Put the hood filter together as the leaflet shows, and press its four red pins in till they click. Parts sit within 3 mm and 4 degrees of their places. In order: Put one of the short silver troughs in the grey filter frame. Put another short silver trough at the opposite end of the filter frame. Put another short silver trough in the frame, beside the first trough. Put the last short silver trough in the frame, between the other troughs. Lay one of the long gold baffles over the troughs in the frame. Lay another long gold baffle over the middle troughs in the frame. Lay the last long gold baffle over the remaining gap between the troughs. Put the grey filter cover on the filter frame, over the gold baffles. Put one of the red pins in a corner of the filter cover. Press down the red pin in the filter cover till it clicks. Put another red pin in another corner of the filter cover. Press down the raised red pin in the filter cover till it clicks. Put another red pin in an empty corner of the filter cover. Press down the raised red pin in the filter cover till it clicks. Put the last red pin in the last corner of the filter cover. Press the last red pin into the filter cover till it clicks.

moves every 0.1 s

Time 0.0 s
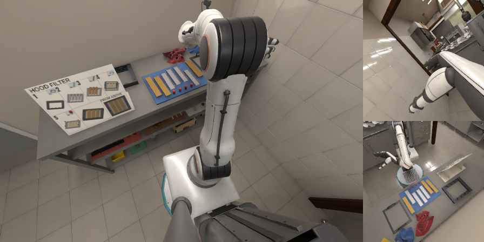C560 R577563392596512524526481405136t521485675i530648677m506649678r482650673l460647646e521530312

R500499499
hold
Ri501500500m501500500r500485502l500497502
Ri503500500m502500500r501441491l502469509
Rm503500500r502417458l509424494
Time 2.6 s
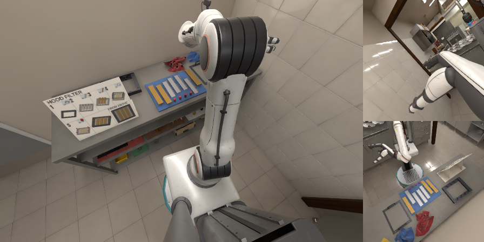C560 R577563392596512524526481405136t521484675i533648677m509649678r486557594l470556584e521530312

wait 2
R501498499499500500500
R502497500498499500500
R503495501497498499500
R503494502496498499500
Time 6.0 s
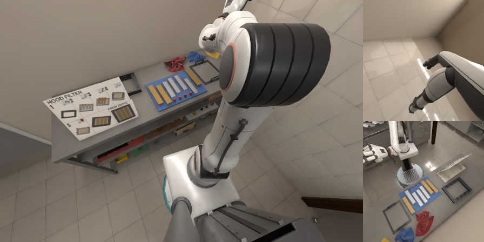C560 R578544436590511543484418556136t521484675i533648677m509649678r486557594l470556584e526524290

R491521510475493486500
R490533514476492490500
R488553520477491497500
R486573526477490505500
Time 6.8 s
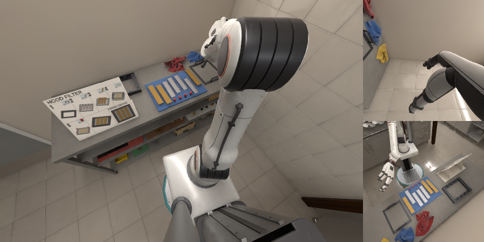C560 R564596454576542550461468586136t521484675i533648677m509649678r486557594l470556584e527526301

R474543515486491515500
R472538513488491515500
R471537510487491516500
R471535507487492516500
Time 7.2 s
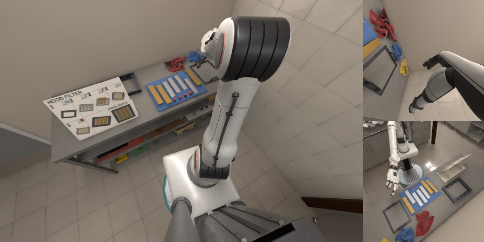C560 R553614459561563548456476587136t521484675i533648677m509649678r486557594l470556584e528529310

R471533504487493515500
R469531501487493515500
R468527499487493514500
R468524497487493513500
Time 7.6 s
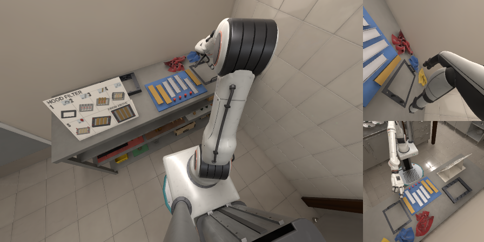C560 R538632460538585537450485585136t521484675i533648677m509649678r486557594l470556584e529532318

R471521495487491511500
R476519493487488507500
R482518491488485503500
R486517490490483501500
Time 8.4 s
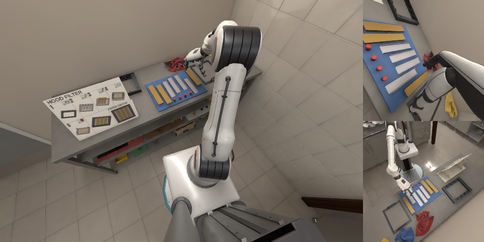C560 R522649451519597517418506557136t521484675i533648677m509649678r486557594l470556584e531541331

R493509486493483501500
R495508486493483501500
R496508487494483501500
R498507487494484502500
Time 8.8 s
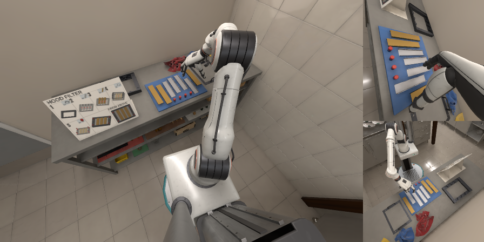C560 R519653445515598513406511532136t521484675i533648677m509649678r486557594l470556584e533545336

R499506486494485502500
R500505486495485502500
R501505487495485502500
R501504488496486502500
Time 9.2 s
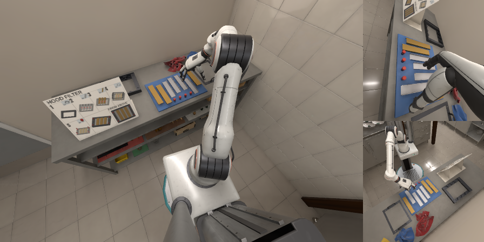C560 R519655439510599509401510508136t521484675i533648677m509649678r486557594l470556584e534549340

R502504488496486501500
R503503488496487501500
R504503488496488502500
R504502489497489502500
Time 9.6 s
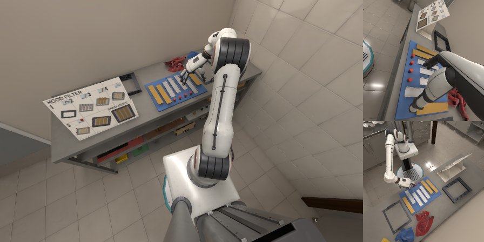C560 R520657434507600506401507487136t521484675i533648677m509649678r486557594l470556584e535553344

R504502490497489502500
R505501491497490501500
R505501492498491501500
R504501492498491502500
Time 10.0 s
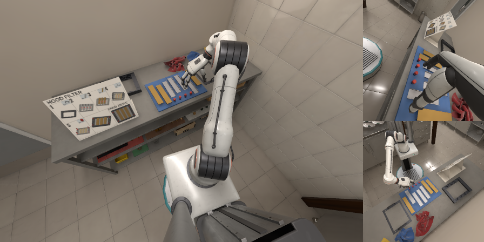C560 R522658430504600503404505471136t521484675i533648677m509649678r486557594l470556584e536556346

R504501492498492501500
R505501494498493501500
R504500494498494501500
R504501495499495501500
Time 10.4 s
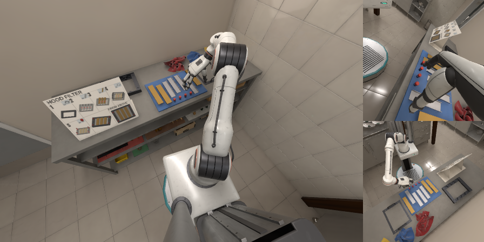C560 R523659427501600501408502460136t521484675i533648677m509649678r486557594l470556584e537559348

R502500496499495501500
R502500496499496500500
R502500496500497500500
R502499497500498500500
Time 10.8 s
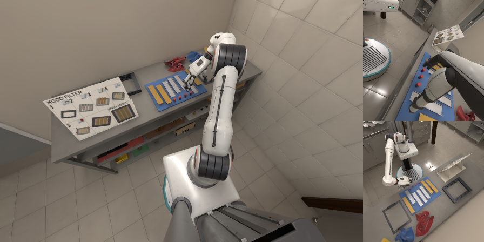C560 R525659426500600500411500454136t521484675i533648677m509649678r486557594l470556584e537560349

R501499498
hold
hold
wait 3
R499498498
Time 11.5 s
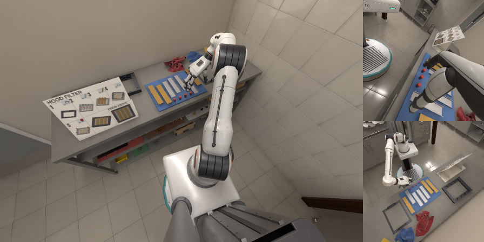C560 R525659425500600500411500454136t521484675i533648677m509649678r486557594l470556584e537560349

hold
hold
hold
B502501500
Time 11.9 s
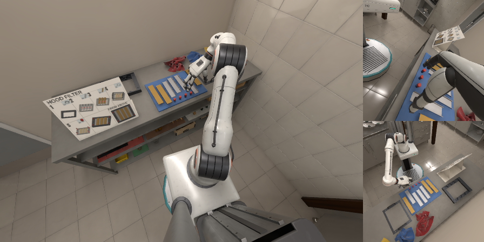C560 R525659425500600500411500454136t521484675i533648677m509649678r486557594l470556584e537560349

B509505500
B522511500
B535517500
R498500501499499500500 B545522500
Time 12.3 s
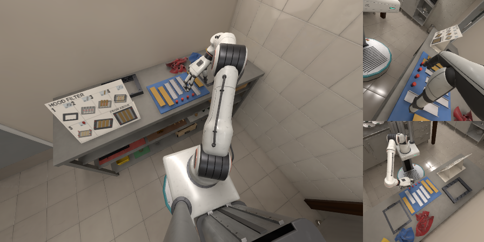C559 R524659426500600501411500454136t521484675i533648677m509649678r486557594l470556584e537560349

B550525500
B551526500
B547524500
B541520501
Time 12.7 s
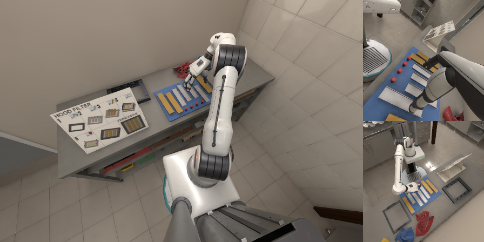C560 R525659425500600499412500453136t521484675i533648677m509649678r486557594l470556584e538560349

B531515501
B518509500
hold
hold
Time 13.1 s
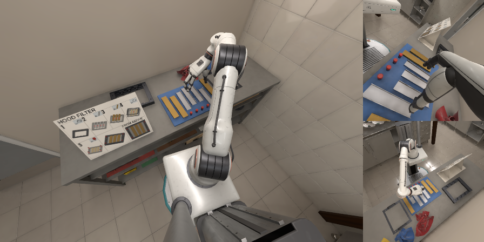C560 R525659425500600499412500453136t521484675i533648677m509649678r486557594l470556584e538560348

hold
hold
hold
hold
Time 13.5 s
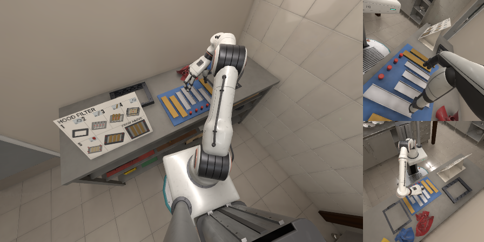C560 R525659425500600500412500453136t521484675i533648677m509649678r486557594l470556584e537560349

hold
R501504498t500502501i500498501m500498500
R501511497t500507502i500492501m500493500
R502521495t500512501i500488500m500488500
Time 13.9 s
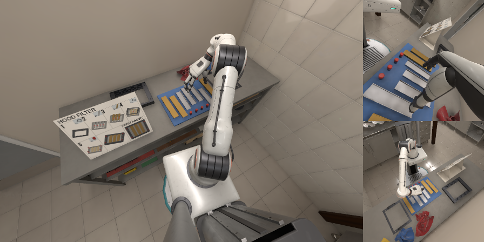C560 R525661425500600500412500453136t521487676i533643678m509646678r486557594l470556584e538561349

R503530494t500513501i501489500m500488500
R503534495i501490500m500488500
R502532497501501500500i500488500m500488500
R501523497i500489500m500488500
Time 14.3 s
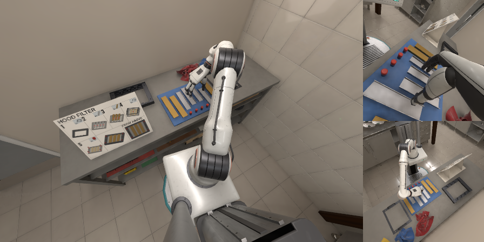C560 R526674423500600499412500453108t521501679i534630678m509631678r486557594l470556584e539565352

R500513498t500502498i500490500m500488500
R499504499t500508499i500489500m500488500
R499502499t500510500i500489500m500488500
Rt500511500i500488500m500488500
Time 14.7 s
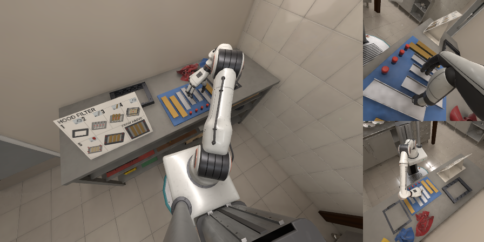C560 R526680423500600500411500454084t522508677i534613678m509613678r486557594l470556584e539566353

Rt500511500i500488500m500488500
Rt500511500i500487500m500488500
Rt500511500i500487500m500488500
Rt500511500i500487500m500488500
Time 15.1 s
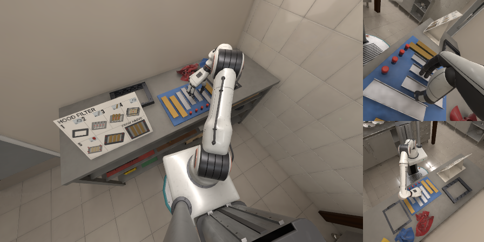C560 R526680423500600500411500454053t522522677i534596678m509597678r486557594l470556584e539566353

Rt500511500i500487500m500488500
Rt500512500i500493500m500495500
R500500499t500512500i500495500m500494500
R500503499t500513500
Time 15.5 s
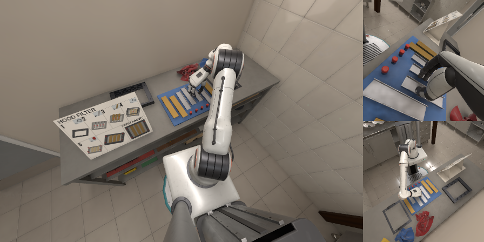C560 R526680423500600500411500454027t522537677i534584679m509587678r486557594l470556584e539566353

R501507499t500513500
R501511499500499500500t500509498i499496498m500495498r500500499l500500499
R500511499t500502500i500500499m500500499r500500501l500499500
R500508499t500501500m500501500r500500501
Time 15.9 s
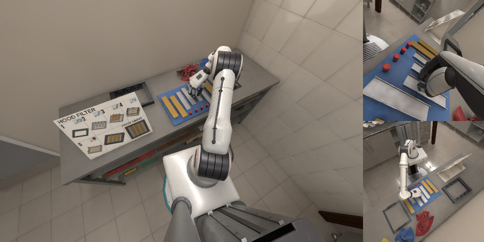C560 R526684423500600500412500453010t522549676i533581677m509581677r486557593l470556584e539569354

R500503499
R500503499500500500500
Rm501504502
hold
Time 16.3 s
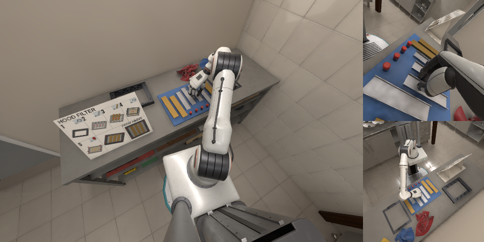C560 R526685423500600500412500453011t522550676i534583678m509581676r486557594l470555585e539570355

Rt499500500m500505502
Rm500505503
hold
R499503498t499504500i500497500m500499502
Ri500496500m500497501
Rt500505500i500496500m500502500
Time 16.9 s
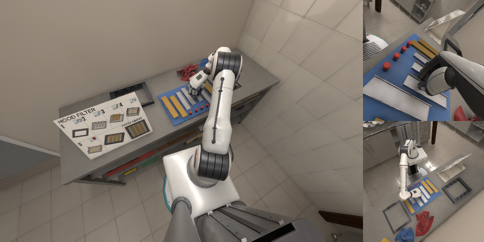C560 R526685423499600500412499453007t521551677i534581678m509580678r486557594l470555585e539570355

Rt500505500i500496500
Rt500505500i500501500
Rt500505500
Rt501503499i499497499m500500501r500501499
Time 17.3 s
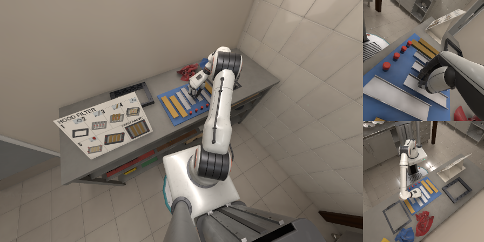C560 R526685424500600500412500453002t521557677i534581678m509581677r486557594l470555585e539570355

Rt502512495i498491497m500495498r500501497l501501497
Rt503521491i497487496m499491496r500500496l501501496
Rt503523490i497486495m499491495r500500496l501501496
R500500498r500500496l501501496
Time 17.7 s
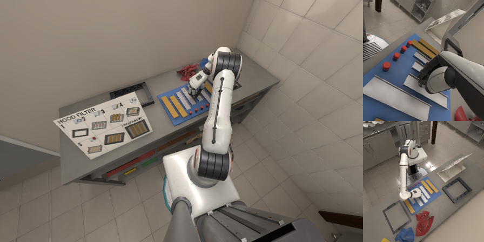C560 R526685423500600500412500453000t521561675i533578678m508578676r486557589l470556580e539570355

R500495498m500492496r500500496
R500487498r500501496l501501497
R499474499r500501496l500501497
R492468499
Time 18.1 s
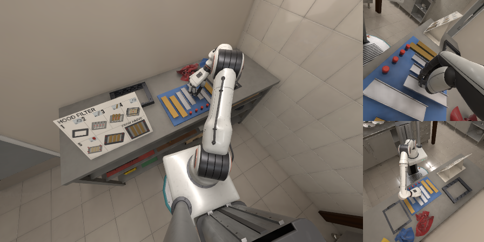C560 R526678423500600500412500453000t521560675i533577678m509579676r486558584l470558576e539567353

R476471499r500501496l500501497
R460479497500500500500
R451490497501500500500
R448496497501501501500r499502498l500501498
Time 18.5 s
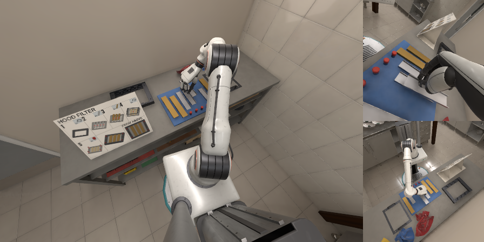C560 R508671422500600501412501453000t521561675i533577678m509579676r486559581l469559573e532560350

R447499497
R448499497501501502500
R447500496502501502500
R448499497
